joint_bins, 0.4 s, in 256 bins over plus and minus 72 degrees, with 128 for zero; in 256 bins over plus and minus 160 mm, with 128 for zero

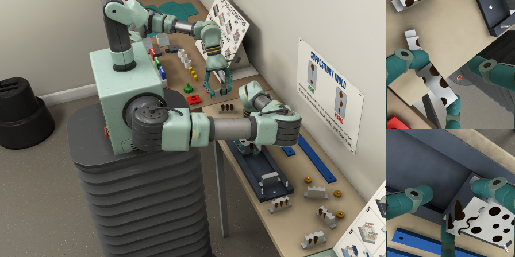R joints 79 11 -102 102 -131 92 155, 418 22 56, 0 3 -100, 0 100 3, 53, tips 0 -30 145, 34 15 146, -34 15 146. L joints 67 74 -79 110 -101 81 -82, 408 324 124, 0 -42 -91, 0 -91 42, 53, tips 0 31 145, 34 -15 146, -33 -15 146. Torso joints 454. Base. Camera -49 -1193 1164, 16 78 -61, 96 -28 -10

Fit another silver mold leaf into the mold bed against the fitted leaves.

127 127 128 126 127 127 128 69 128 128 128 128 128 128 128 128 128 128 128 128 128 128 128 128 70 128 128 128 128 128 128 128 128 128 128 128 128 128
